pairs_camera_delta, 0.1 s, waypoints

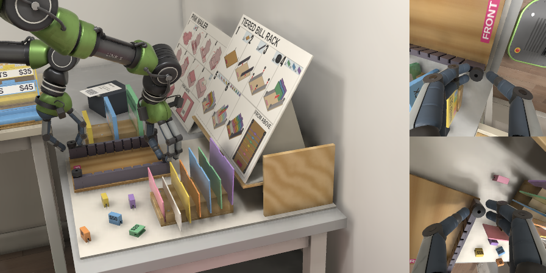R -97 44 1447, 21 95 25, 67 4 -74, 29, tips 0 -24 145, 12 23 147, -12 22 147. L -357 15 1548, 25 85 47, -89 39 -23, 29, tips 0 24 146, 12 -22 147, -12 -22 147. Base. Camera 691, -5 -91 -41

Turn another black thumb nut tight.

R: grip=-1 thumb thumb_x=+0 thumb_y=+2 thumb_z=+0 index index_x=+0 index_y=-3 index_z=+0 middle middle_x=+0 middle_y=-2 middle_z=+0 | L: rotation rx=+0.0 ry=+0.3 rz=+0.1 grip=-1 thumb thumb_x=+0 thumb_y=-3 thumb_z=+0 index index_x=+0 index_y=+2 index_z=+0 middle middle_x=+0 middle_y=+3 middle_z=+0 | base forward=+0 left=+0 turn_left=+0.0
